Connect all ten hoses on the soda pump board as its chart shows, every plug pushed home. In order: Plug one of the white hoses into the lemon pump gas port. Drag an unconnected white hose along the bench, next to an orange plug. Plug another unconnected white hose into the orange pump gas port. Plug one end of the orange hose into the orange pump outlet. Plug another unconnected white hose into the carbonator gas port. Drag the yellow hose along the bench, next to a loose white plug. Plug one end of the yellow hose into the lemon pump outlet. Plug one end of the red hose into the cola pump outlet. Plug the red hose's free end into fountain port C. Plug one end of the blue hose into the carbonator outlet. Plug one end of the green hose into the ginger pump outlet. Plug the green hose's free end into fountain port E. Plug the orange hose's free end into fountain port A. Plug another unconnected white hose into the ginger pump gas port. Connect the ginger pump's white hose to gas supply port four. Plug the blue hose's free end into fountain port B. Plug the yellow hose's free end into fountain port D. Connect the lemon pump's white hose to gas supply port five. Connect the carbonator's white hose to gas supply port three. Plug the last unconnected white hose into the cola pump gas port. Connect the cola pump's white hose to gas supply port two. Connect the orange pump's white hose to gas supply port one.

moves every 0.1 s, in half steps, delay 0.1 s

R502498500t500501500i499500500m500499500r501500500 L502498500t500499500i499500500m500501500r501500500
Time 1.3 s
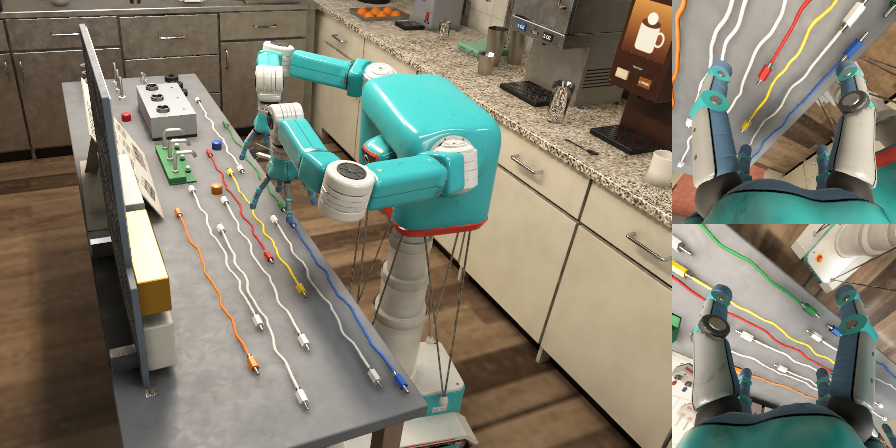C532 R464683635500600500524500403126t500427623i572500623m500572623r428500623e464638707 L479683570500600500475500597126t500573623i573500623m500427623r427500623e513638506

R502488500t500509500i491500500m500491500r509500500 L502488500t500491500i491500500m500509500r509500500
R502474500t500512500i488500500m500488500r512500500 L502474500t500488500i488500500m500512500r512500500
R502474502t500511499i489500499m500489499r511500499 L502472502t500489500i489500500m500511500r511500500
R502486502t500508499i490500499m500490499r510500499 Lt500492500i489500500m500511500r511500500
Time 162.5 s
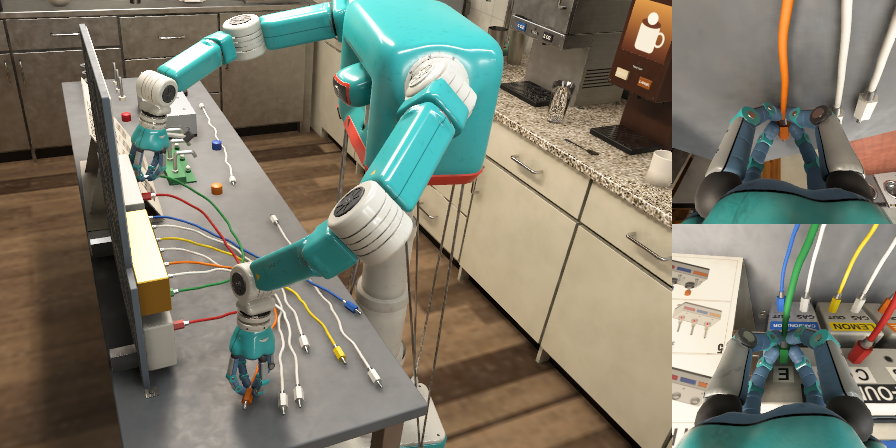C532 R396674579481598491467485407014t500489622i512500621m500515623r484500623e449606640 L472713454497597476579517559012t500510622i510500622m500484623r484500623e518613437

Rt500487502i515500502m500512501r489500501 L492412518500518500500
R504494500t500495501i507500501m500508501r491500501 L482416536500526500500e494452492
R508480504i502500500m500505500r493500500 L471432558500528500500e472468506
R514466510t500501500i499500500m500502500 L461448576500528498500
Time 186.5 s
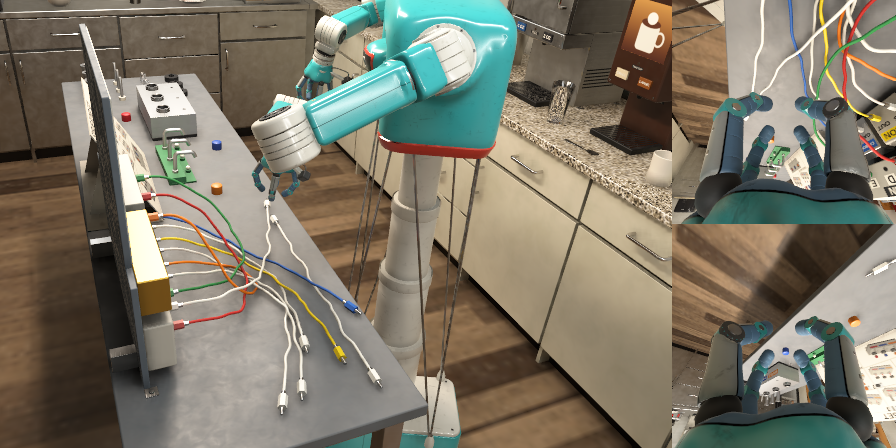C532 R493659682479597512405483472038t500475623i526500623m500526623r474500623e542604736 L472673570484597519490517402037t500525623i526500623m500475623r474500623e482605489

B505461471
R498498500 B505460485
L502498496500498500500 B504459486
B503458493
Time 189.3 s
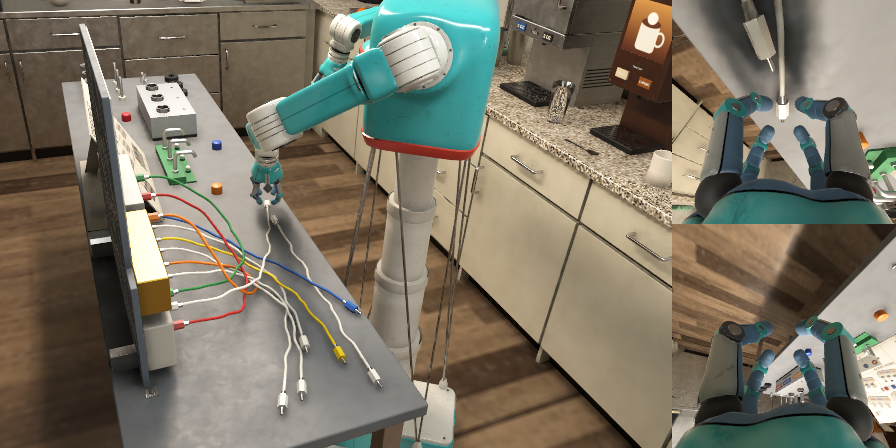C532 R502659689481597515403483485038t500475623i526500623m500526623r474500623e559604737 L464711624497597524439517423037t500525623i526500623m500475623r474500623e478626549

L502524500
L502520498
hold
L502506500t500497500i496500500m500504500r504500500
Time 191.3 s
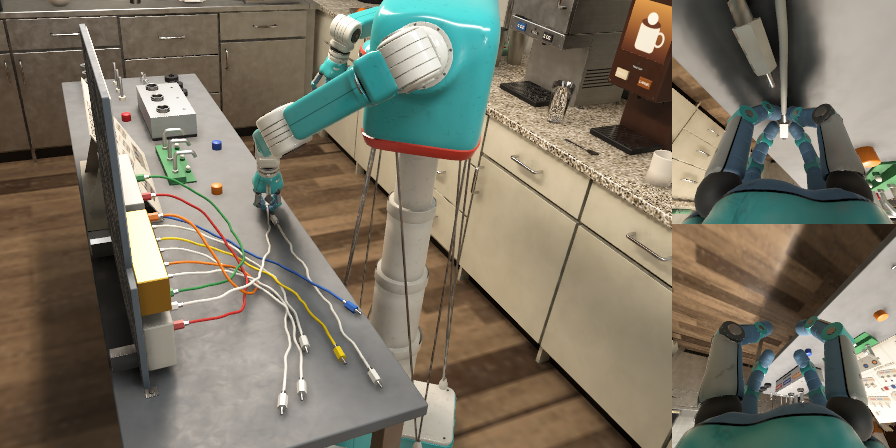C532 R502659689481597515403483485038t500475623i526500623m500526623r474500623e559604737 L464716625497597524439517423013t500511621i511500621m500484623r484500623e480628550

L502482498
L502460498500498500500e476478486
L498436500500492502500t500483489i474500481m500530480r531500479e466464480
L500422498500484500500t500485491i477500484m500527483r528500482
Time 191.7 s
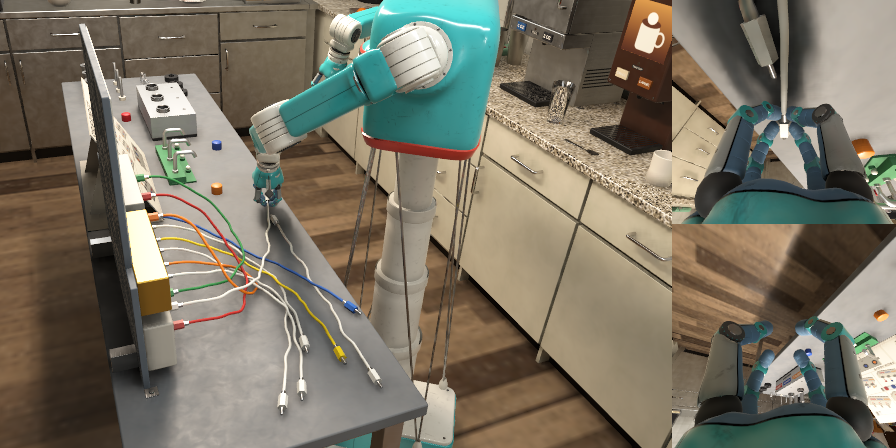C532 R502659689481597515403483485038t500475623i526500623m500526623r474500623e559604737 L465711624497597524440517422013t500511621i511500621m500484623r484500623e478626549

L500416488500474500500m500527482
L496422472500466500500t500483489i475500482m500529480r530500480
L491434454500462500500t500481487i472500479m500532477r533500476
L487444438500462500500t500479485i469500475m500535473r536500472
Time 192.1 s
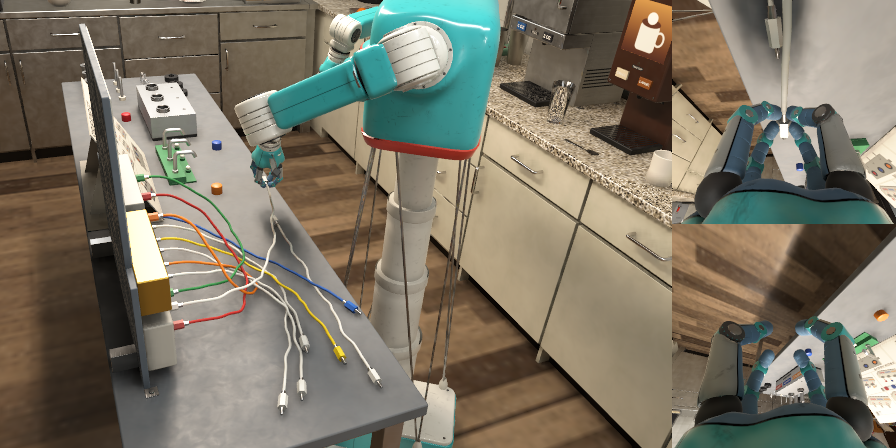C532 R502659689481597515403483485038t500475623i526500623m500526623r474500623e559604737 L464694620491597523457517411014t500512621i512500622m500484623r484500623e470618541

L487452426500464500500t500478483i468500473m500536471r537500470
L487456420500464498500t500480486i471500477m500533475r534500474
L485458420500464498500t500479485i469500475m500535473r535500472
L485458420498464500500t500480486i471500477m500533475r534500474
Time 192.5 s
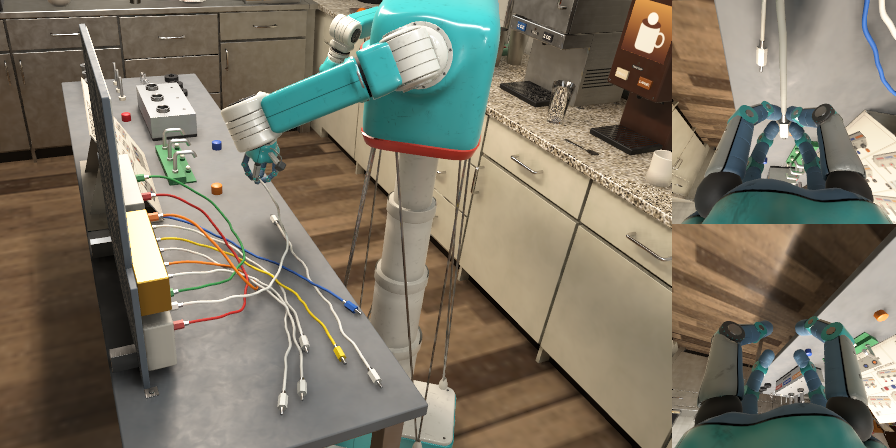C532 R502659689481597515403483485038t500475623i526500623m500526623r474500623e559604737 L460684604486597520483518403013t500511621i511500621m500484623r484500623e466614525

L485458418498462500500t500482489i473500481m500531479r532500478e497474430
L485458418500462500500t500485491i476500484m500527482r528500482
L485460418500464500500
L485462418498464500500
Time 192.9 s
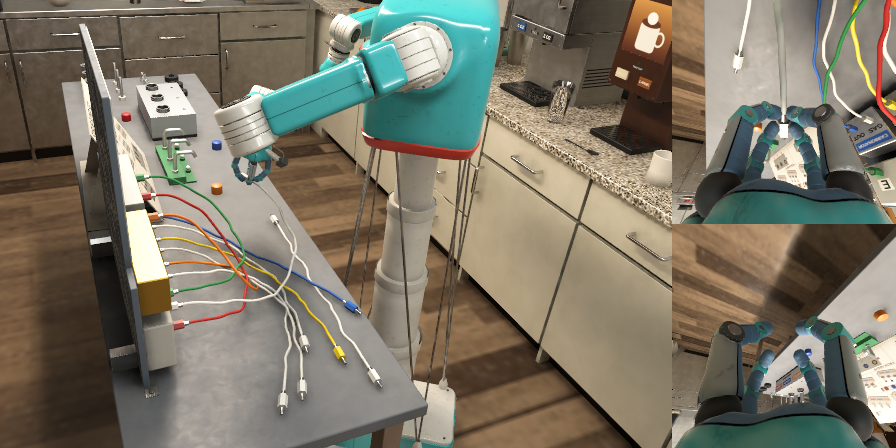C532 R502659689481597515403483485038t500475623i526500623m500526623r474500623e559604737 L456675586481597515511518402014t500512621i512500622m500484623r484500623e466609509

L483464418498464500500
L483470414500462500500t500484490
L485476414500462500500
L485478412498464500500
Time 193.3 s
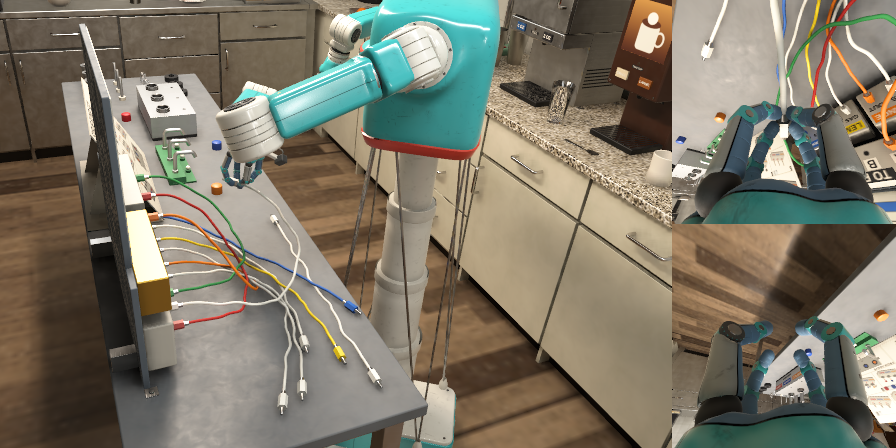C532 R502659689481597515403483485038t500475623i526500623m500526623r474500623e559604737 L452669568477597509538518409014t500512621i512500622m500484623r484500623e469604493

L483482410498464500500
L483486410500462500500
L483488410500462500500e533464442
L483488410500464500500e533464450
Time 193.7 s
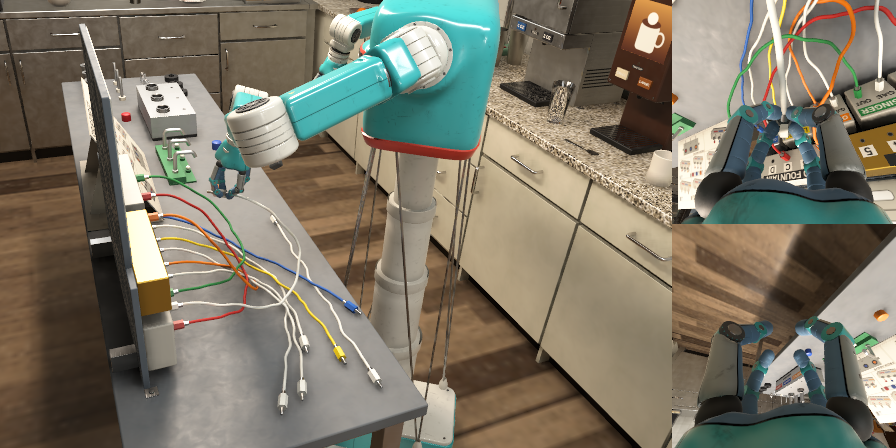C532 R502659689481597515403483485038t500475623i526500623m500526623r474500623e559604737 L448666548476597502562517423014t500512621i512500622m500484623r484500623e476599479

L483486412500464500500
L483488410500464500500
L483488408498464500500
L481490412498464500500
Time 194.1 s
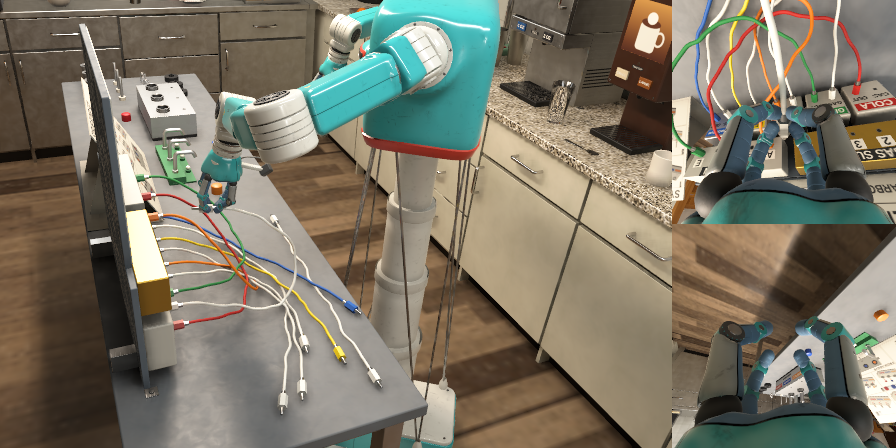C532 R502659689481597515403483485038t500475623i526500623m500526623r474500623e559604737 L444664528476597496580517443014t500512621i512500622m500484623r484500623e484591468

L479504420500468500500
L475520432500474500500
L475534454500484500500
L478542476
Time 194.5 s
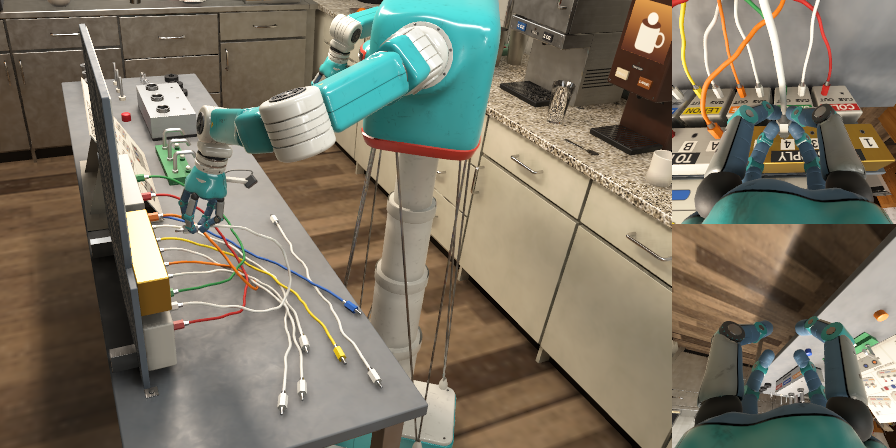C532 R502659689481597515403483485038t500475623i526500623m500526623r474500623e559604737 L439666512478597490591517462014t500512621i512500622m500484623r484500623e490588462

L482540488
L486528492
L494514496
hold
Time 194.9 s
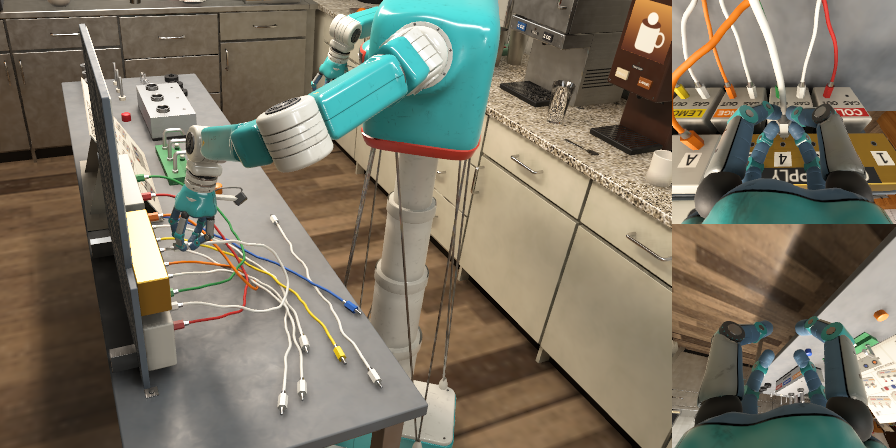C532 R502659689481597515403483485038t500475623i526500623m500526623r474500623e559604737 L435674509478597490591517463014t500512621i512500622m500484623r484500623e489592464

hold
hold
L492494498
L482492494500502498500
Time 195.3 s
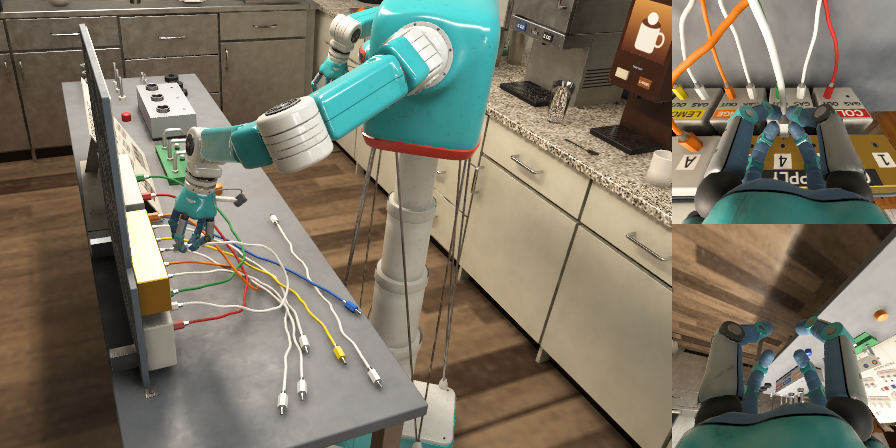C532 R502659689481597515403483485038t500475623i526500623m500526623r474500623e559604737 L435674510478597490591517463014t500512621i512500622m500484623r484500623e489593464

L480494494
L486496494
L490496494
L492496494
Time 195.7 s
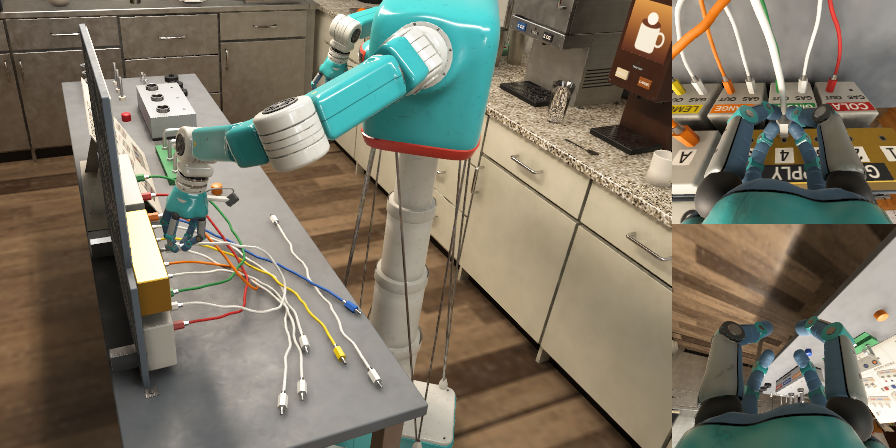C532 R502659689481597515403483485038t500475623i526500623m500526623r474500623e559604737 L431674508479597491591516462014t500512621i512500622m500484623r484500623e488593465

L492496496
L492496496
L492496496
L492496494t500483489i475500482m500529480r530500480
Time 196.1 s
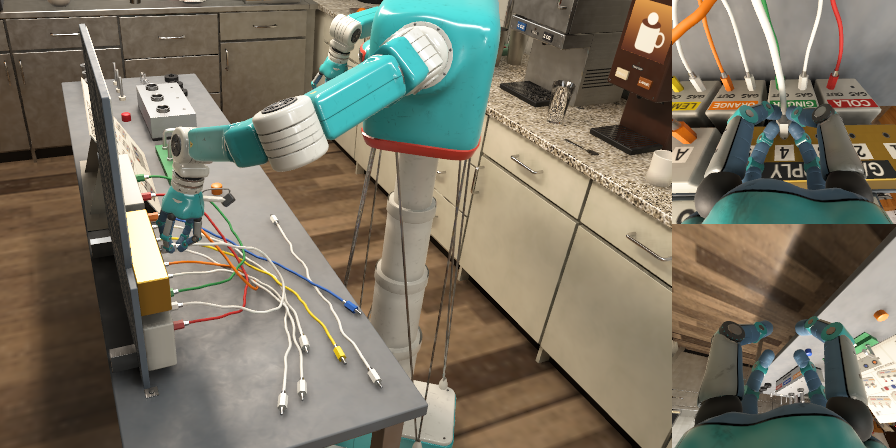C532 R502659689481597515403483485038t500475623i526500623m500526623r474500623e559604737 L429674508479597491591516462014t500512621i512500622m500484623r484500623e488593465

L492496494t500481487i472500478m500532477r533500476
Lt500479485i469500475m500535473r536500472
Lt500478483i468500473m500536471r537500470
Lt500478484
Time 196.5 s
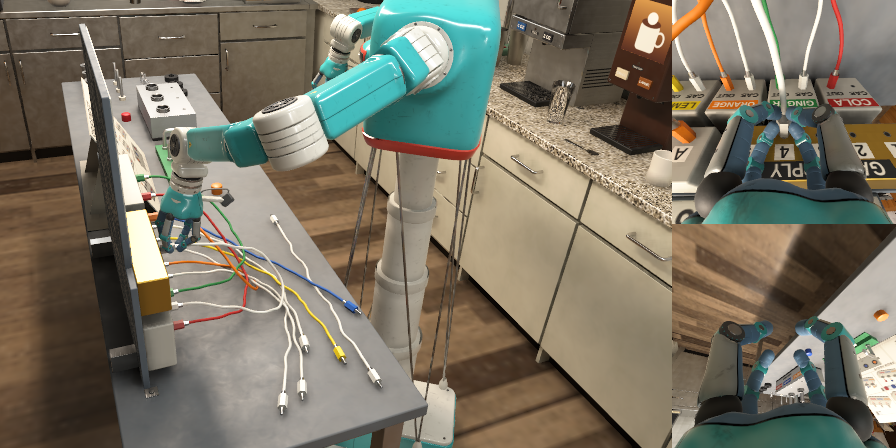C532 R503659689481597515403483485038t500475623i526500623m500526623r474500623e559604737 L429674508479597491591516462013t500511621i511500622m500484623r484500623e487593466

hold
L490496494
L484496492
L482498490
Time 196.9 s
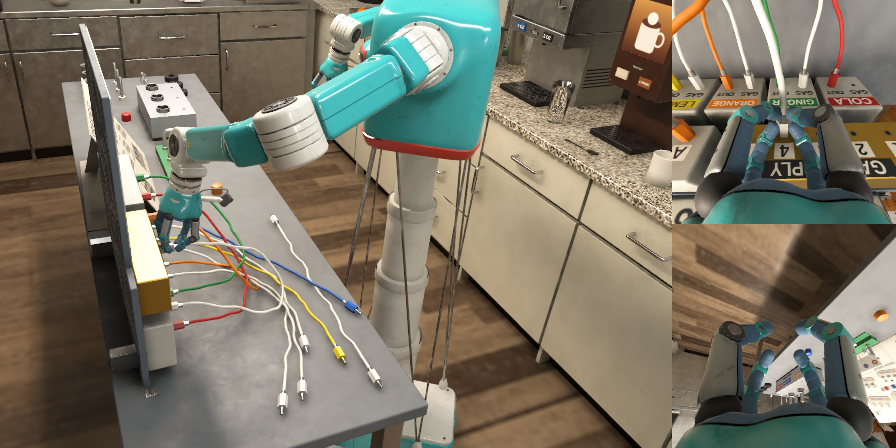C532 R503659689481597515403483485038t500475623i526500623m500526623r474500623e559604737 L428673507479597491591516462013t500511621i511500621m500484623r484500623e487593466

L480496488
L480496490498500506500
L480496490496500510500
hold
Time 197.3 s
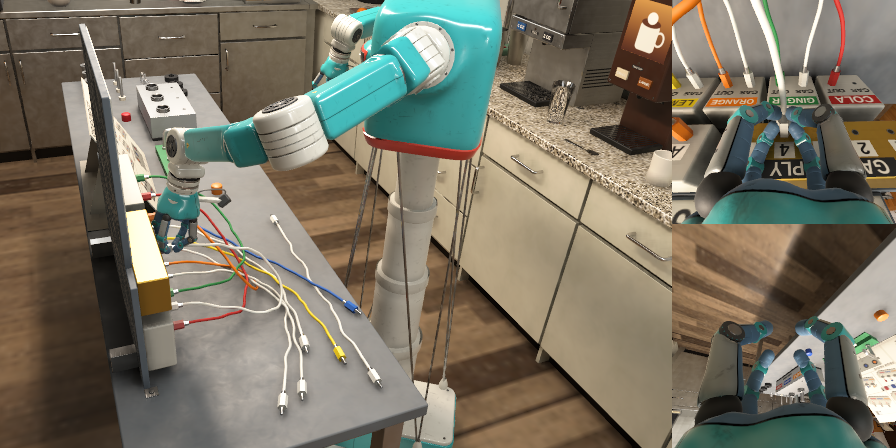C532 R503659689481597515403483485038t500475623i526500623m500526623r474500623e559604737 L427674507478597490591516462013t500511621i511500621m500485623r485500623e487593466

hold
hold
hold
hold
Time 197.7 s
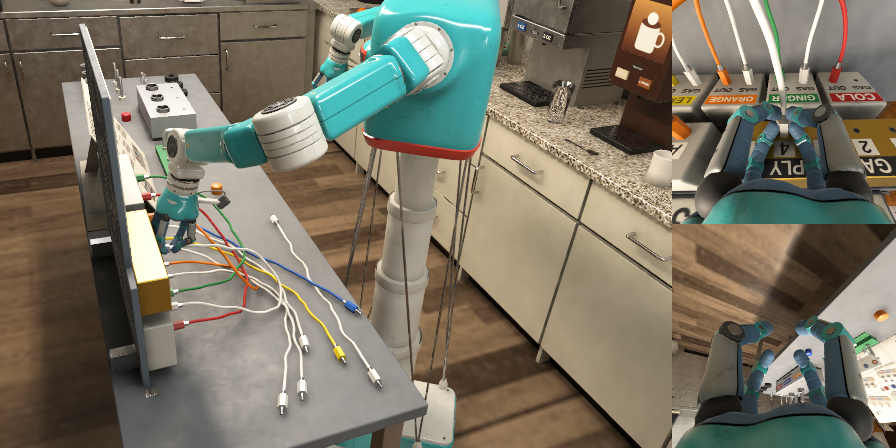C532 R503659689481597515403483485038t500475623i526500623m500526623r474500623e559604737 L427674507477597490591518461013t500511621i511500621m500485623r484500623e487593466

L484494492
hold
L482494490
hold
